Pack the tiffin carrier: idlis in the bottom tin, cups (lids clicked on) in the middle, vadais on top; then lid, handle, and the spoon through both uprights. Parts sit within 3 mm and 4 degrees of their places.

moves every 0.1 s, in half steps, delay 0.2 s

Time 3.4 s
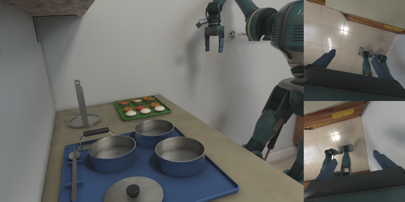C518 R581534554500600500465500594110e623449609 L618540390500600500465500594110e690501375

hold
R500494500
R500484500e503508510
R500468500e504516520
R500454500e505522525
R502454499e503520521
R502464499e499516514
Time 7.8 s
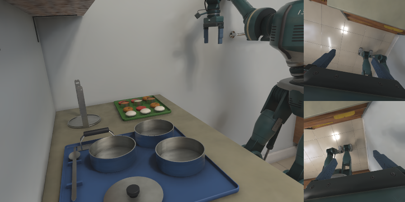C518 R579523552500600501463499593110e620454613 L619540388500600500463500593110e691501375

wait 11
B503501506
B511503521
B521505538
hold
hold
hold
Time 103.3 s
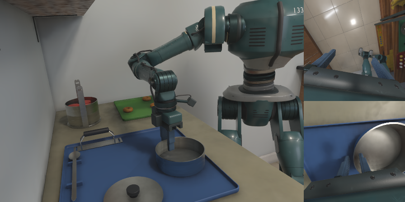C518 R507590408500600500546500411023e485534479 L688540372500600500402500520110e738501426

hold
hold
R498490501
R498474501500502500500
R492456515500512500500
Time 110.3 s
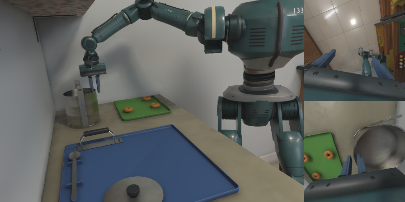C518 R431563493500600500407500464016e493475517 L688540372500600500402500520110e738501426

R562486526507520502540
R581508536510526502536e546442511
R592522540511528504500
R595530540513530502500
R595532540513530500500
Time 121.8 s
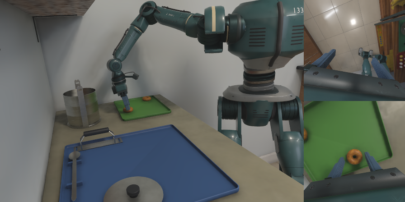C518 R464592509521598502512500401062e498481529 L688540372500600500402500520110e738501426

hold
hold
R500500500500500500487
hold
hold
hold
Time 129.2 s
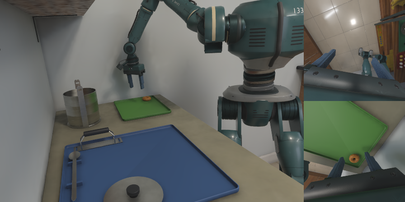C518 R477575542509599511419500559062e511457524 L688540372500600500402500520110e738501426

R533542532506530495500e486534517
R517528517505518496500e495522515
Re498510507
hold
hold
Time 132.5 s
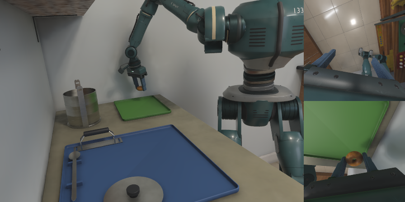C518 R478576545515598515429500571049e509460525 L688540372500600500402500520110e738501426

R430448442499476498500
R425458440500476500500
R423466437500478500500
R420474434500478500500
R419482432500476500500e460524471
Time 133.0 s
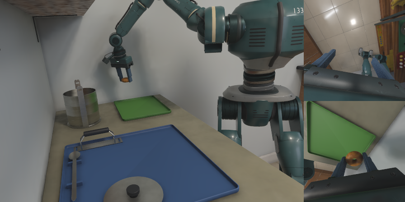C518 R460561531511598518416500554049e508456519 L688540372500600500402500520110e738501426

R419490432498476501500e456530467
R419496432498476501500
R419500432500476500500
R419500432500476500500
R420500434500478500500
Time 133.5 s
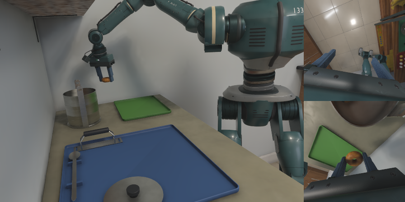C518 R438557513507598519406500535049e497463512 L688540372500600500402500520110e738501426

R426500437498480501500
R443502451498484501500
R461502470501488502500
R480500486501494502500
hold
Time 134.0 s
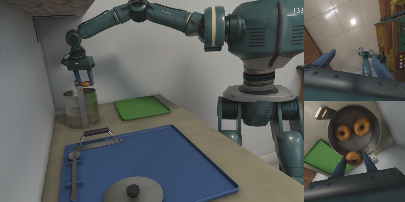C518 R419557497504598520401501516049e486479503 L688540372500600500402500520110e738501426

hold
hold
hold
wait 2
R500516500
R497534500
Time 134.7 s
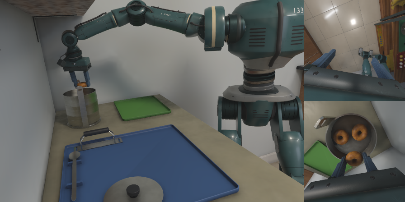C518 R416557495503598521401500514049e485482501 L688540372500600500402500520110e738501426

R497554500
R498560501
R500552500
R500534500
R500516500
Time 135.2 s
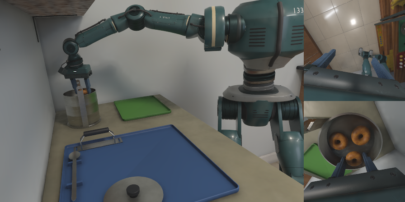C518 R416566495503598520401500514049e483487500 L688540372500600500402500520110e738501426

hold
hold
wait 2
R500502500500500500509
hold
hold
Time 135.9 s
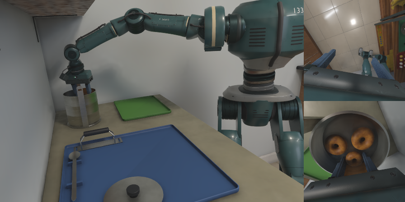C518 R416571495503598520401500514049e482490500 L688540372500600500402500520110e738501426

hold
R500490500
R500472500e505478496
R500450500
R502432499500498500500
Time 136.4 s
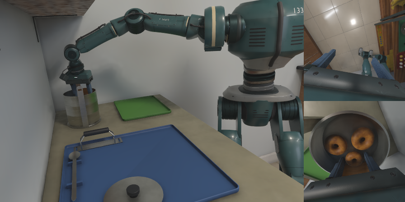C518 R416570495503598520401500514058e483488500 L688540372500600500402500520110e738501426

R502440499500496500500
R502468499e506492516
Re501512520
R500502500499500498500e500518518
R501502502e500518516
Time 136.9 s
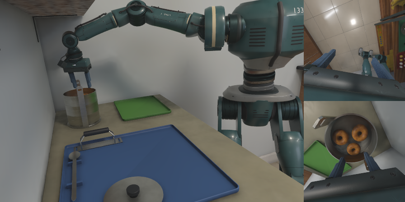C518 R416557495502598521401500512058e485482502 L688540372500600500402500520110e738501426

Re500518516
Re500518516
R503500497500498500492e501514517
R528492487500484500500
R558484472497466500500
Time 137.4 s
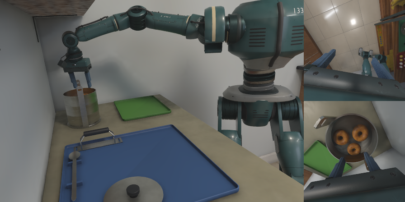C518 R416557495502598520401500512058e485487506 L688540372500600500402500520110e738501426

R583488461497454500500
R596502453496450498500
R601514449496448498500
R599518447496446498500
R596518443496446495500
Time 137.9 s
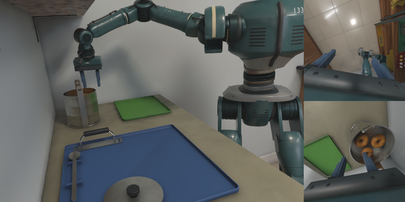C518 R432556487496598518402500481050e492477517 L688540372500600500402500520110e738501426

R591518434496446495500
R586520425496446495500
R580520419496446495500
R572522412496446495500
R562522406497446497500
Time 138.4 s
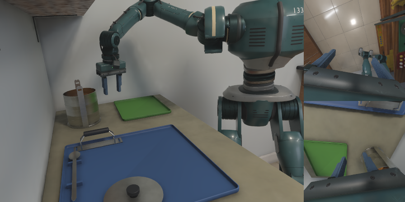C518 R456560471490599512423500437050e497472521 L688540372500600500402500520110e738501426

R554522399497448497500
R545522396498448494500
R537522392498446494500
R527522390499446496500
R522522390499448496500
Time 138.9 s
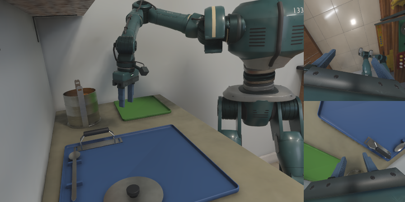C518 R472566445490599504462500407050e488482512 L688540372500600500402500520110e738501426

R518520388499448496500
R514520386499446496500
R512520387500446497500
R513522389500446497500
R513520389500446497500
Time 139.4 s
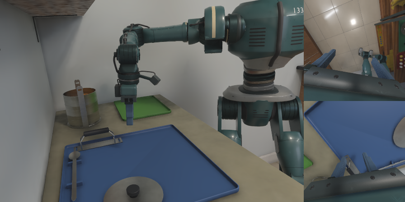C518 R477571416493600499511500401050e480508491 L688540372500600500402500520110e738501426

R512520387500446497500e529554389
R512520387500446497500e535534389
R512520387500446497500
R512522390502446499500
R510526394502448499500
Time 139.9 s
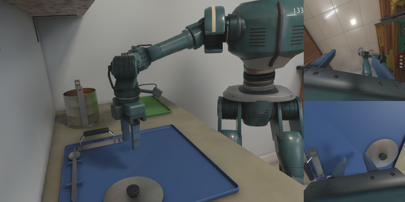C518 R480576386497600498557500418050e485527462 L688540372500600500402500520110e738501426

R508528401502452499500
R503530426500462500500
R501528455498474501500
R496520480498486501500
hold
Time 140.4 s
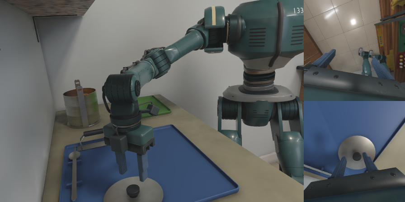C518 R483583360501600500587500450050e502527433 L688540372500600500402500520110e738501426

hold
hold
hold
R500512500
R498524501
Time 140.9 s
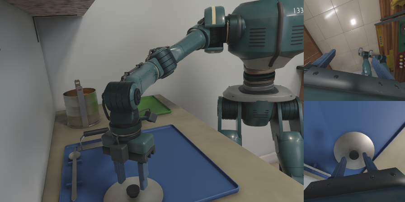C518 R483585358500600500590500456050e505526429 L688540372500600500402500520110e738501426

R498532501
R498528501
R500516500
R500506500
hold
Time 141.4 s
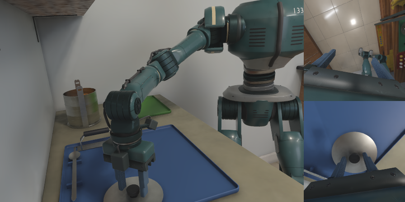C518 R483591358500600500590500456050e507528429 L688540372500600500402500520110e738501426

hold
R500500500500500500468
hold
hold
hold
hold
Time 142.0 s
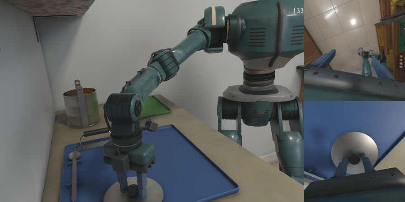C518 R483592358500600500590500456036e507528429 L688540372500600500402500520110e738501426

hold
R500490500
R500476500500504500500
R496462508500520500500
R491456526500542500500
R485458541500560500500
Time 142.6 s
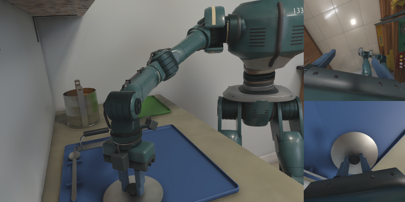C518 R483590358500600500589500455030e506528429 L688540372500600500402500520110e738501426

R482466552500568500500
R481472558502570499500
R482476560502568499500
R481480558500568500500e463496558
R480482559501570502500
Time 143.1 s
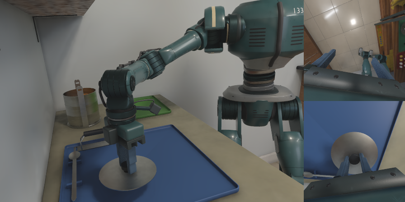C518 R479580369500600499555500416030e495529443 L688540372500600500402500520110e738501426

R481482561502570499500
R481480561502570499500
R479480562500570500500
R479482562500570500500
R478482561500568500500
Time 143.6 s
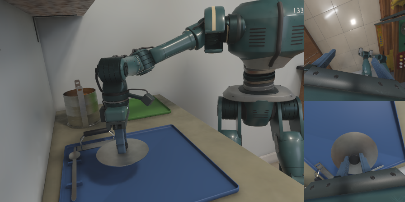C518 R474574386500600500488500401030e485527462 L688540372500600500402500520110e738501426

R480482559502568499500
R481482561502570499500
R481482561501570502500
R478480561501570502500
R478480561500568500500
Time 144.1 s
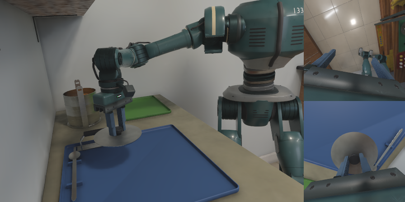C518 R469571401500600500436500423030e482523475 L688540372500600500402500520110e738501426

R478480561500568500500
R481480561500570500500
R479480562500570500500
R479480562500570500500
R478480561500568500500e512426545
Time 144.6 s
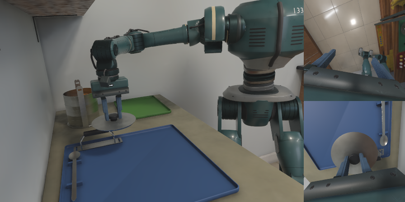C518 R464566417499600500403499476030e480509491 L688540372500600500402500520110e738501426

R478480561500568500500e515434540
R481482561500568500500e519440541
R479482562500570500500e522442539
R479482562500570500500
R479482562500568500500
